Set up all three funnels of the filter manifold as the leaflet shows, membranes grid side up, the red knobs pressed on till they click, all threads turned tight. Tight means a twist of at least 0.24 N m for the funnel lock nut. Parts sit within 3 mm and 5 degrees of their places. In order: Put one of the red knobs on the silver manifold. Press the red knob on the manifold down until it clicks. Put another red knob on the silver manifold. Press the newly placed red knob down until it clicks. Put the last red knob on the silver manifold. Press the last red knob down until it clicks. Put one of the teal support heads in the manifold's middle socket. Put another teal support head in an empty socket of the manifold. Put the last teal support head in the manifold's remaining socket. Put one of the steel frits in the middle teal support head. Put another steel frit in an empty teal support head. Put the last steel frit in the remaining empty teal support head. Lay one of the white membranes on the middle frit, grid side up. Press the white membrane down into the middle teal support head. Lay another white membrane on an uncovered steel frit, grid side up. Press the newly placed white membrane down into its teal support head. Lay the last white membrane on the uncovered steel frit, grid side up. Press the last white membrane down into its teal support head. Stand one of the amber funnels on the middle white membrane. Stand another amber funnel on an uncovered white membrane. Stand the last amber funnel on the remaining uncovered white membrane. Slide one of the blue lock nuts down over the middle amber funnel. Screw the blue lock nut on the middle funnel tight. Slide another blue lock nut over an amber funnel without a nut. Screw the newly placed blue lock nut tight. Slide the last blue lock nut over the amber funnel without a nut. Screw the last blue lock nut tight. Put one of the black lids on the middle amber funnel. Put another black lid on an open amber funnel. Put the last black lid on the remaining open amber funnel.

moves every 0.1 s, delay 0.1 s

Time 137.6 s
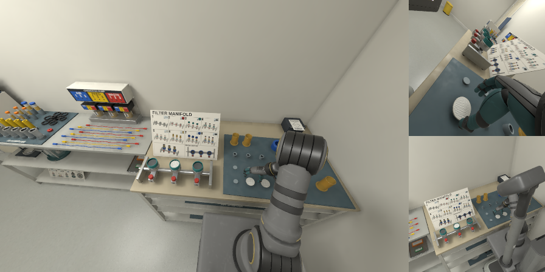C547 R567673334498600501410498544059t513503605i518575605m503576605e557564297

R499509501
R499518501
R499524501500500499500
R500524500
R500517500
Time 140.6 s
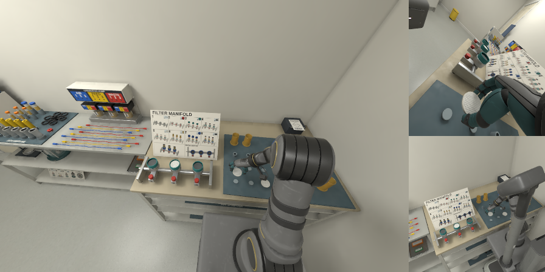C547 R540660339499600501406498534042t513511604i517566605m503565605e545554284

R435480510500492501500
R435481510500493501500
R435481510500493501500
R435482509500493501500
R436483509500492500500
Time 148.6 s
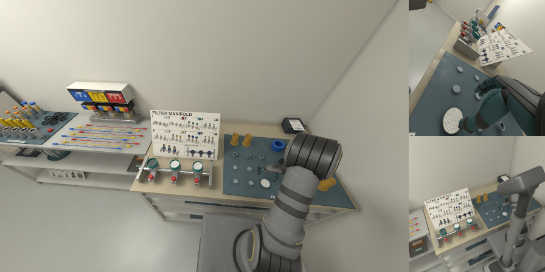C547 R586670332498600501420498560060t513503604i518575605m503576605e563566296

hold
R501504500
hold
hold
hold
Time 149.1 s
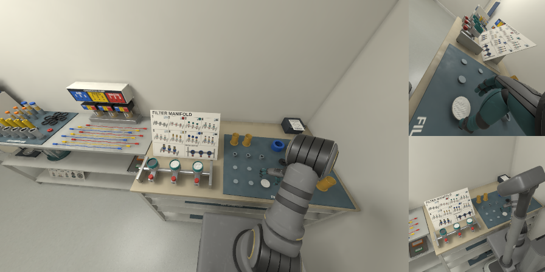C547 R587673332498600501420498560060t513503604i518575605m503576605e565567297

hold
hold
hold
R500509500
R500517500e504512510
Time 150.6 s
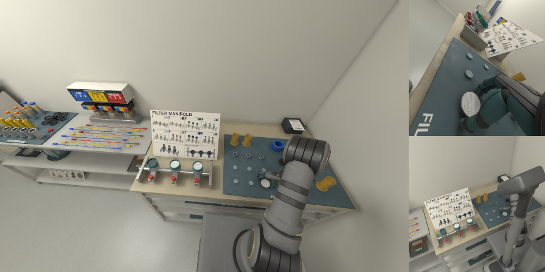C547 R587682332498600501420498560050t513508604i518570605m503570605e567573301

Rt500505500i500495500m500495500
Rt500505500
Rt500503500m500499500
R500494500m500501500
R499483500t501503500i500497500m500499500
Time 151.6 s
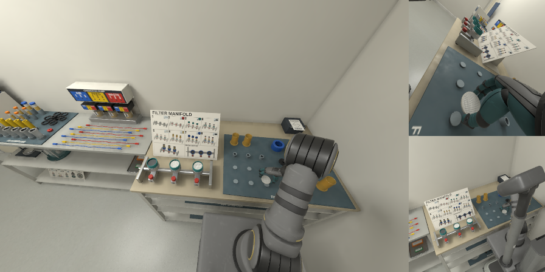C547 R582667333498600501419498559043t513510604i518567606m503565605e559561292

R440465507500494500500
R435474508500494500500
R432480508500494501500
R431486509500494501500
R430490509500494501500
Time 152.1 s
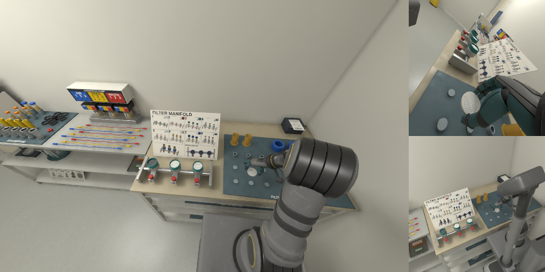C547 R554654336498600501415498552043t513510604i518567606m503565605e549552278

R430493509500493500500
R430494508500493500500
R430495508500493500500
R430495509500494501500
R430495509500494501500
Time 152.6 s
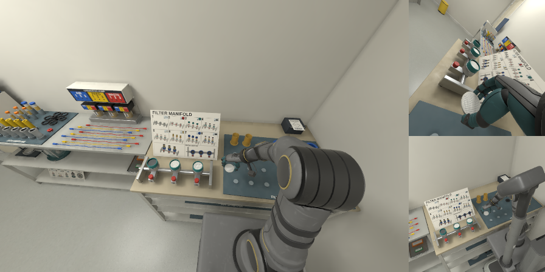C547 R528652339499600501410498544043t513510604i518567606m503565605e544550275

R429495509500494501500
R429495509500493501500e480504508
R429495509501493501500e478506511
R430495509501493501500
R430495508501494500500t499504500
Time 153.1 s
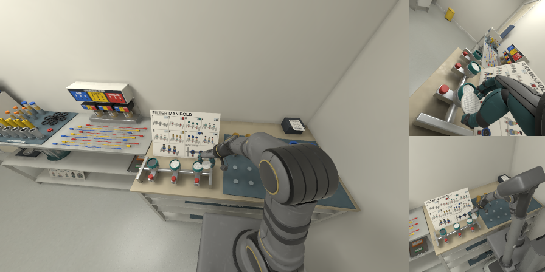C547 R499650343498600501407498536043t513510604i518567606m503565605e536552278

R430495508500494500500
R430495508500494500500
R430495509500494501500
R430495509500493501500
R430495509500493501500
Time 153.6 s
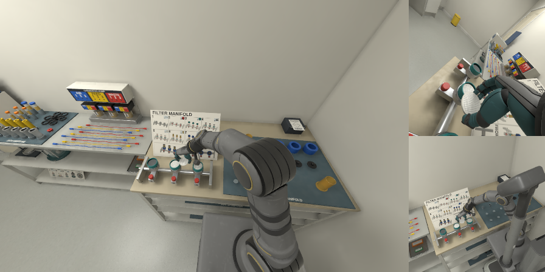C547 R467648346498600500404498527043t512511604i518567606m503565605e525558285

R430495509501493501500e463526513
R430496509501494501500
R431498508501494501500
R440502507501495500500
R455507506500496500500t501503500i500497500
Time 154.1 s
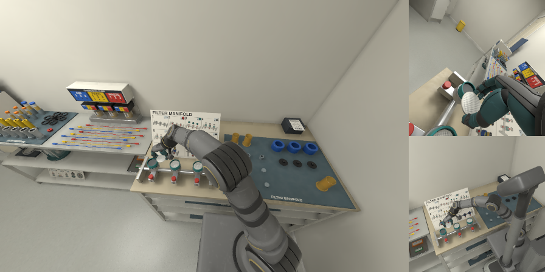C547 R441647349498600500402498518043t512511604i518567606m503565605e510571290

R472509504
R487507503500499501500
R495503501
hold
hold
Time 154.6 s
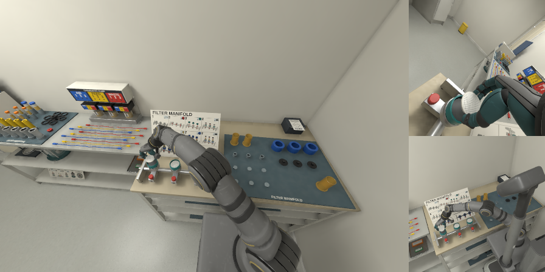C547 R431649351498600500401498515043t512511605i518567606m503565605e505577293

hold
hold
hold
hold
hold
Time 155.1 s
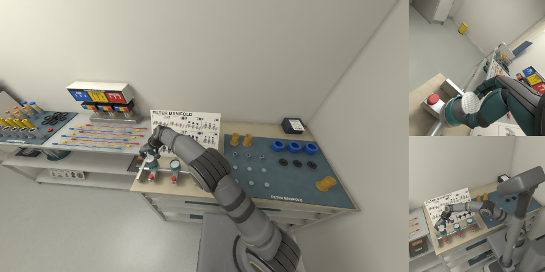C547 R431649350498600500401498515043t512511605i518567606m503565605e506577293

hold
hold
R502499500
hold
hold
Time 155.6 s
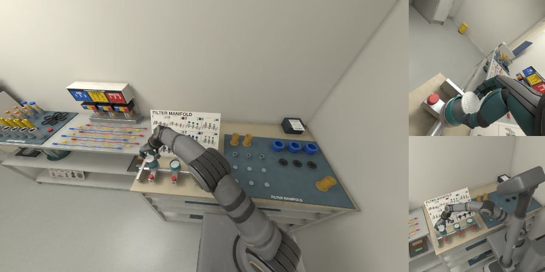C547 R431649350498600500401498515043t512511605i518567606m503565605e506577293

hold
R501504500
R501509500
R501513500
R501512500
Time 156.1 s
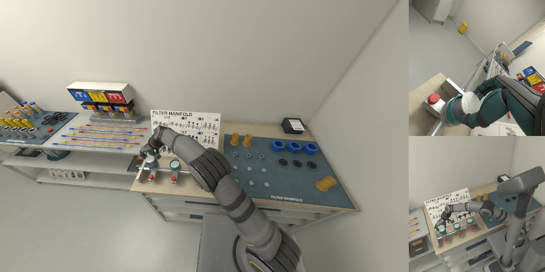C547 R431651350498600500401498515043t512511605i518567606m503565605e505578293

R502511500
R502509500
hold
R501503500
hold
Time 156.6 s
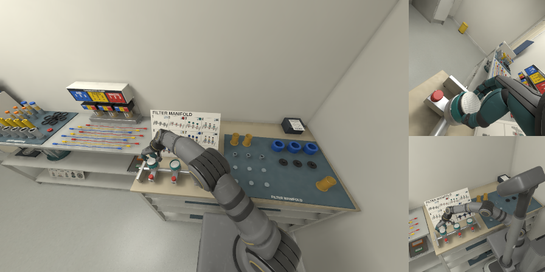C547 R431655350498600500401498516043t512511605i518567606m503565605e505579294

hold
hold
Rt501503500
Rt500501500i500499500
Rt500499500i500501500m500501500
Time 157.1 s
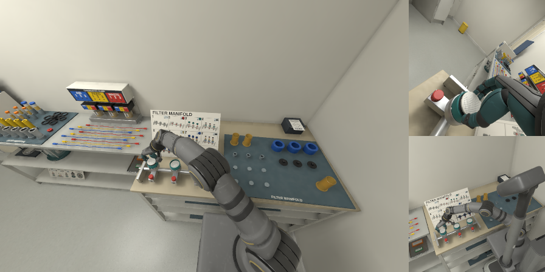C547 R431655350498600500401498515043t513510605i518567606m503565605e505579294

Rt500499500i500502500m500502500
Rt500498500i500502500m500503500
Rt500497500i500503500m500503500
Rt500495500i500505500m500506500
hold
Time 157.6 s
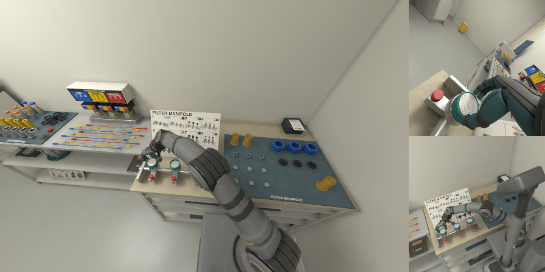C547 R431655350498600500401498515051t512507605i518571606m503570605e505579294

Rt500498500
hold
hold
hold
R500498501
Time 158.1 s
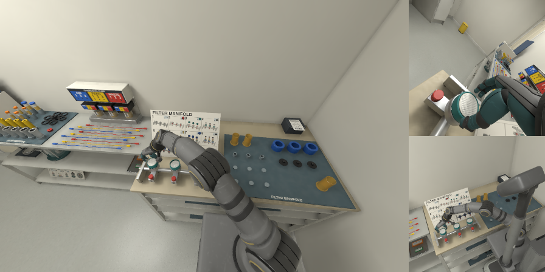C547 R431655350498600500401498515056t512505605i518573606m503573605e505579294

R494496501
R486495502
R478496502500500499500
R474498503500500498500
R479503502
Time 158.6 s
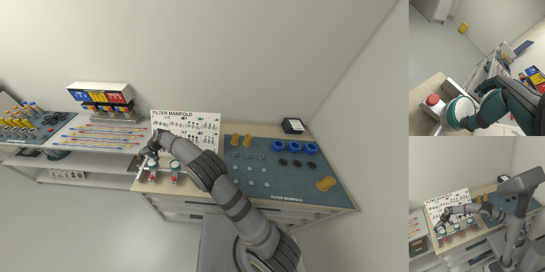C547 R426654351498600500401498515056t512505605i518573606m503573605e502584294

R487507501
R495510500
R498512500
R500515500
R501518501
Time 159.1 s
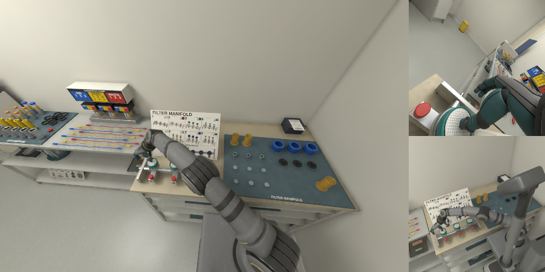C547 R421656351500600500401500516057t512503604i518573606m503573605e499589295

R501515501t501503500
Rt502503500
Rt502504501
Rt502504501
Rt502505501
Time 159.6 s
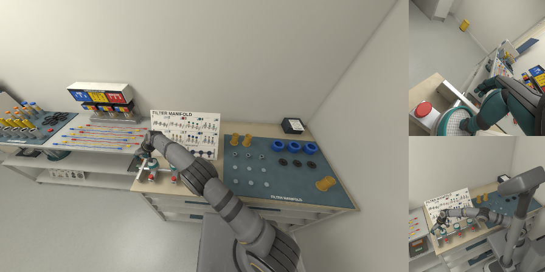C547 R421658352501600501401501516058t511503604i518573606m503573605e498590295

Rt503505501
R502509501t503504501i500501500m500502501
R502503501
R501494501m500501500
R501483501t504504501
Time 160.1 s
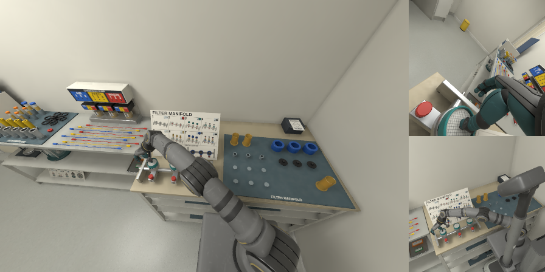C547 R421657351502600500401502515057t512504605i518574606m503575606e499590295

R502467501
R505448502t500499500
R510438504500502501500t498497499
R516432506500504500500e509475491
R525434510500506500500e512472490
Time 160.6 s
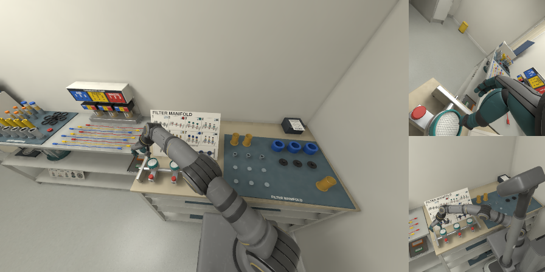C547 R423638352500600500401500517057t513505605i518574606m503575605e502581293

R533438513500508500500
R543447517500511500500
R552457521500513500500
R559468524499515500500
R564479526499516500500
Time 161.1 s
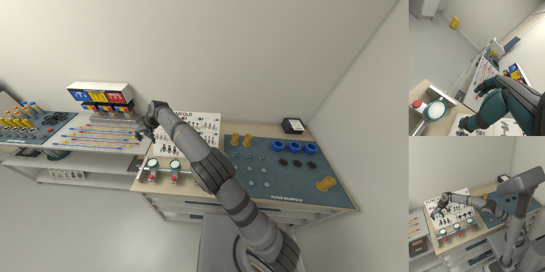C547 R438619358500600501405499530058t513504604i518574606m503575605e510569289

R566488527499517500500
R567495527500517500500
R568498528500517500500
R568500528500517500500
R568500528500517499500
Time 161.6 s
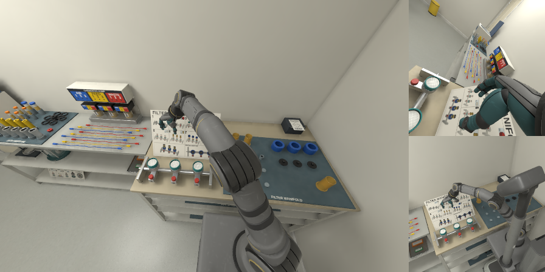C547 R464615369499600500414499551058t513504604i518574606m503575605e521561287

R568500528500517499500e514495501
R567500528500517499500e512497503
R568500528500517500500e511499505
R568500528500517500500
R568500528500517500500
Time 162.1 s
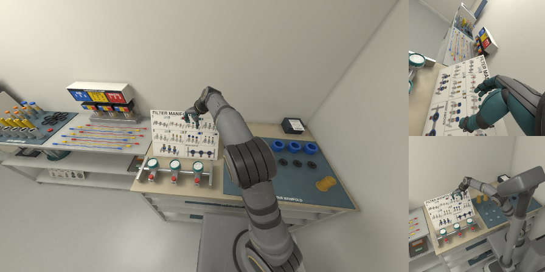C547 R494615382499600500431500572058t513504604i518574606m503575605e526560288

R568501528500518500500
R567502527500518500500
R568504527500518500500
R567508527500517500500
R566514527500516500500
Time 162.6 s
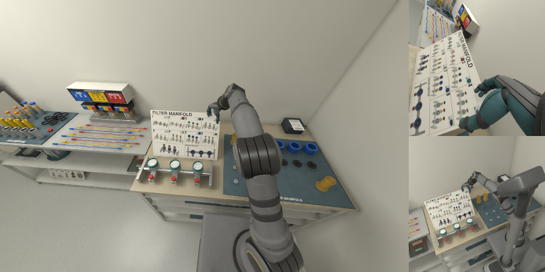C547 R519616392499600500449500586058t513504604i518574606m503575605e532563295

R564520527500516500500
R561528525500516499500
R556537523501515499500
R549547520501513499500e511525523
R540555516501510500500e510526522
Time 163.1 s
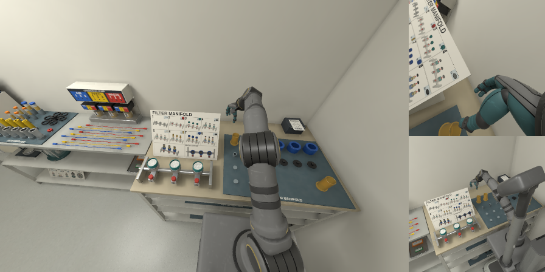C547 R544626403500600500469500595058t513504604i518574606m503575605e538571304

R530561512500507500500
R521566508500505500500
R512562504
R506551502
R502534501
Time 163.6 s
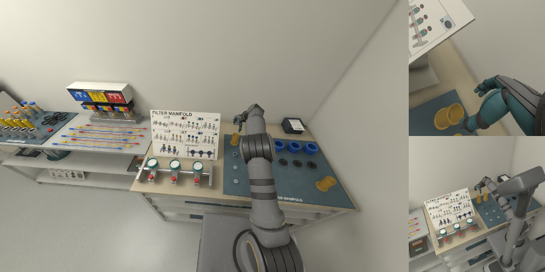C547 R554653407500600500477500597058t513504604i518574606m503575605e541581312

R500518500
hold
hold
R501500500
hold
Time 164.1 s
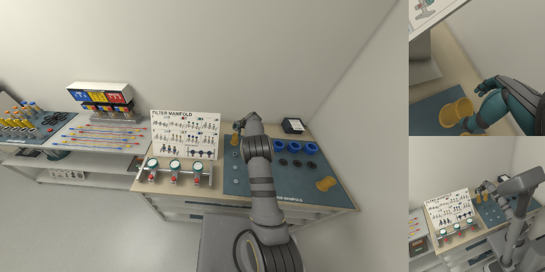C547 R554658407500600500477500597058t513504604i518574606m503575605e542583313

hold
hold
R500507498
R500515498
R501523497
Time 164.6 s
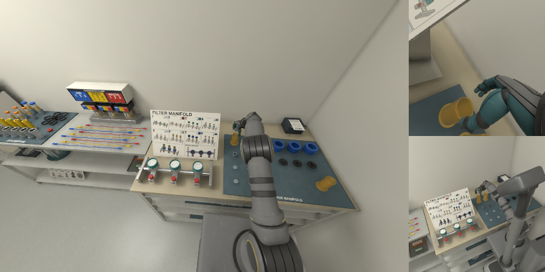C547 R554660407500600500477500597058t513504604i518574606m503575605e542583313

R501526498
R501526499
R501523500
R501516500
hold
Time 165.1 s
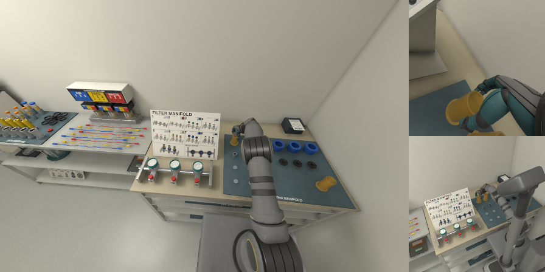C547 R554669407500600500477500597058t513504604i518574606m503575605e543587315

hold
hold
hold
hold
hold
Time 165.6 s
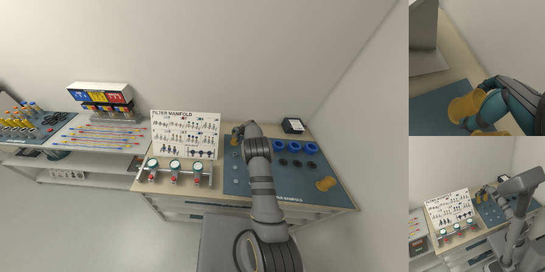C547 R554670407500600500477500597058t513504604i518574606m503575605e544588315

R499500499
hold
hold
hold
hold
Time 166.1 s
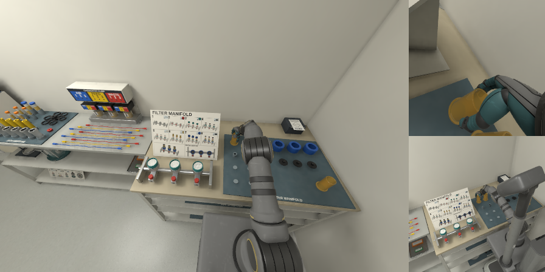C547 R554670407500600500477500597058t513504604i518574606m503575605e543587315

R501499500t500506500i500496499m500494500
Ri500491499m500489500
Rt500506500i500491500m500495500
Rt500505500i500495500m500495500
Rt500505500i500497500m500497500
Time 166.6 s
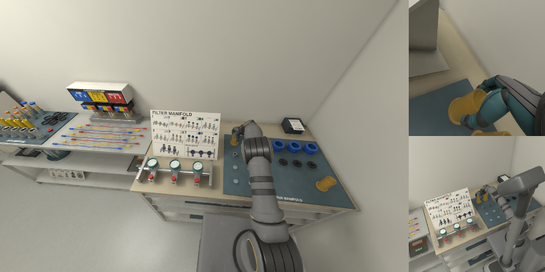C547 R554670407500600500477500597043t513510604i518566605m503567605e544587315

Rt499500500i500499500m501500500
Rt500504500i500497500m500499500
Rt500508499i499494499m500498499
R500494500
R500484500t501509499i500494499m500497499
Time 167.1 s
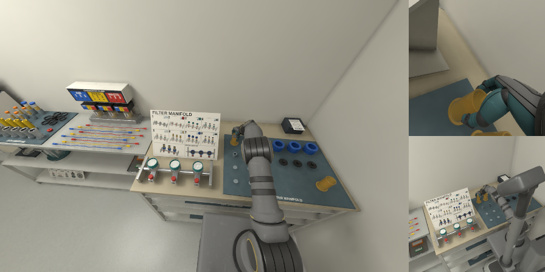C547 R554670407500600500477500597041t513512604i518565605m503565605e543587315

R500468499
R499452499m500497500e490479489
R498440497500499500500e489475486
R495434497500498500500
R492432494500497500500
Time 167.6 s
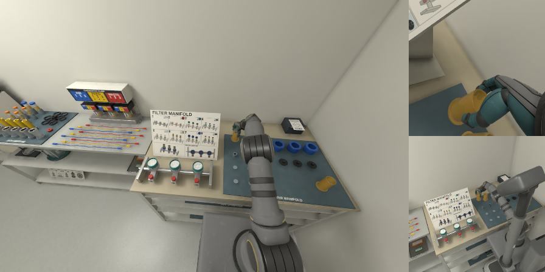C547 R553654406500600500477500597040t513512604i518564605m503565605e540579310

R489433492500495500500
R483435488500493500500
R476439484500490500500
R467448478500487500500
R458460472499483500500
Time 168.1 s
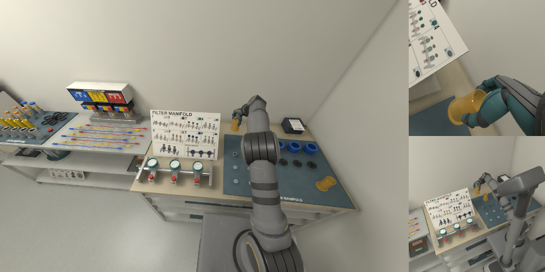C547 R545626401500600501466499594040t513512604i518564605m503565605e538568302

R451475467499480500500
R446488465499478500500
R444497463500477500500e490481475
R443501463500476500500
R443502462500476501500
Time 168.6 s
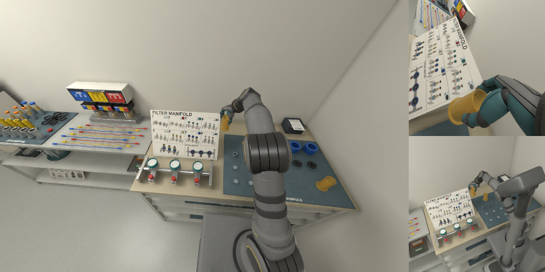C547 R526620389500600500443500582040t513512604i518564605m503565605e534559291

R443503463499477501500
R443503462499477500500
R443503463499477500500
R443503463500476500500
R444502463500477500500
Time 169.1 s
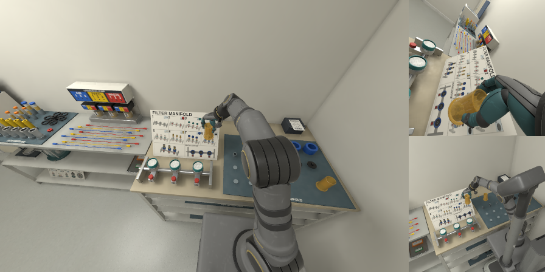C547 R502622373500600500419500559040t513512604i518564605m503565605e532556284

R444503463500477500500
R443503462500477501500
R443505463500477501500
R444507463500477501500
R447515465499478500500
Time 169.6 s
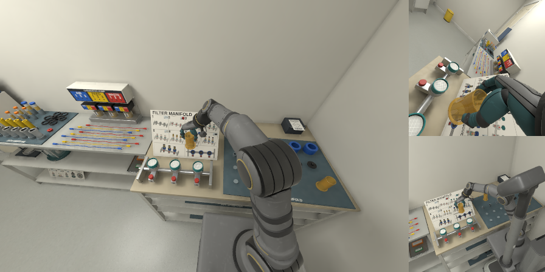C547 R479623358500600501404500529040t513512604i518564605m503565605e529555282

R451524468499480500500e481509505
R462530475500484500500e481510507
R476531484500490501500
R489525492
R497515498
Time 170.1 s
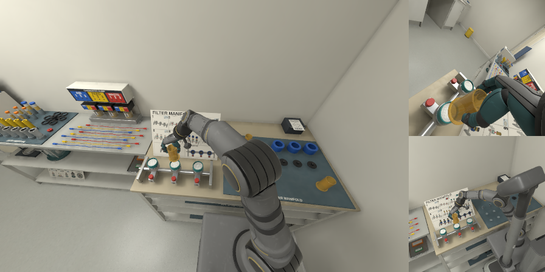C547 R462633347500600500400500506040t513512604i518564605m503565605e523559284

R501506500500499500500
hold
hold
hold
hold
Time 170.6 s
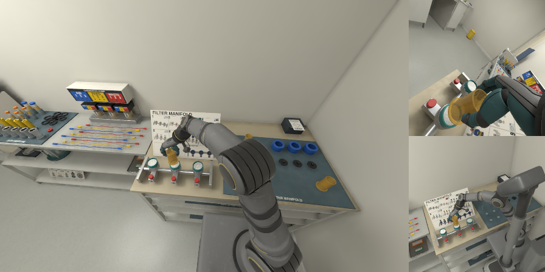C547 R462636347500600500400500505040t513512604i518564605m503565605e522559285

hold
hold
hold
hold
hold
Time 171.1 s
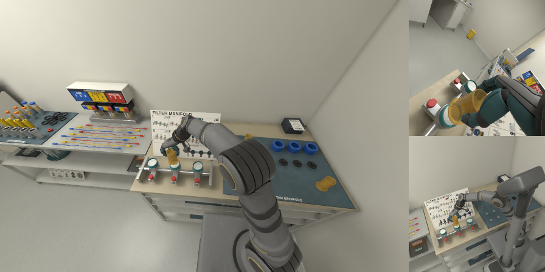C547 R462636347500600500400500505040t513512604i518564605m503565605e522559285

R502507501
R502514502
R502519502
R501518501501500500500
R501515500
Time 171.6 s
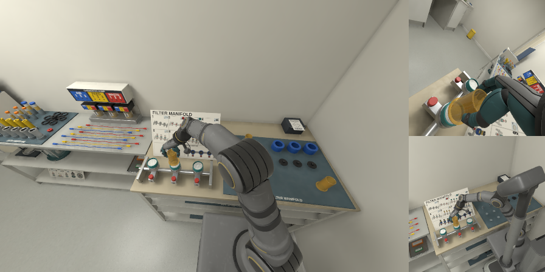C547 R462641347500600500400500505040t513512604i518564605m503565605e522561287

R501512500
R501507500
hold
hold
R501500500
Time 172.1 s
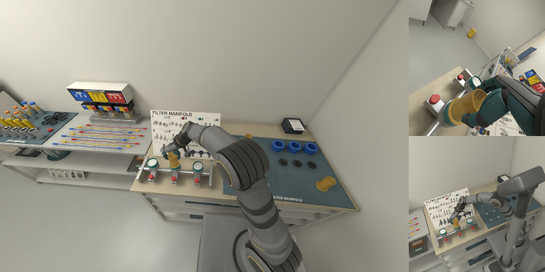C547 R462645347500600501400500505040t513512604i518564605m503565605e521561287

hold
hold
hold
Rt500506500i499495500
Rt500502500i500498500m500499500
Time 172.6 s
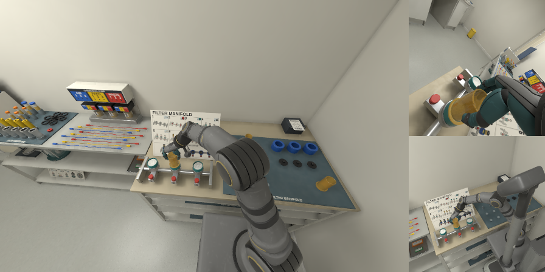C547 R462645347500600501400500505041t513512604i518564605m503565605e521561287

R501499500t500499500i500501500m500501500
Rt500499500i500502500m500502500
Rt500498500i500502500m500502500
Rt500498500i500502500m500503500
Rt500495500i500506500m500506500
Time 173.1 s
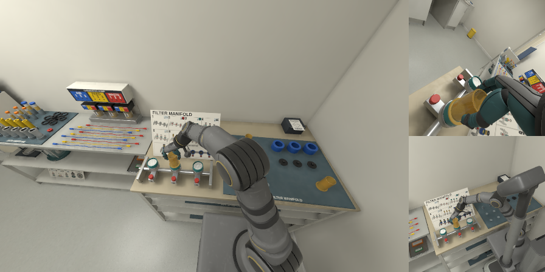C547 R462645347500600501400500505046t513509604i518567605m503567605e521561287

Rt500495500i500508500m500507500
hold
hold
hold
hold
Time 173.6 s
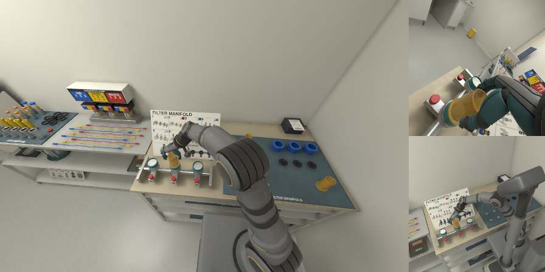C547 R462645347500600501400500505057t513504604i518574605m503574605e521561287

R501497501
R501491501
R502483501
R502471500500501500500
R506462502500502500500
